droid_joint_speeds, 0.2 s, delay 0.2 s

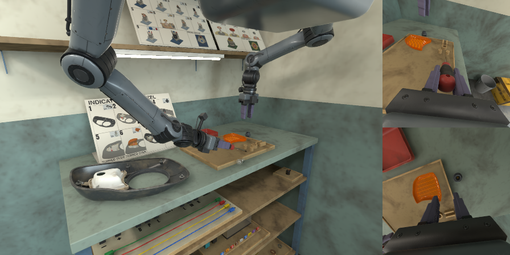R joints 53 65 -72 79 -68 -12 -72, 464 -485 988, 6 2 -100, -15 -99 -3, 35. L joints 54 9 -125 75 18 12 -123, 331 -184 933, -1 -93 -36, -100 1 0, 32. Torso joints 620. Base. Camera -224 364 1217, 79 -55 -26, -58 -82 -2

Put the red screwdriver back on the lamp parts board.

[-0.05, -0.29, -0.09, -0.61, 0.15, 0.09, -0.22, 0.63, 0.00, -0.01, 0.00, -0.01, 0.00, 0.00, 0.00, 1.00, 0.000, 0.000, 0.000, 0.00]
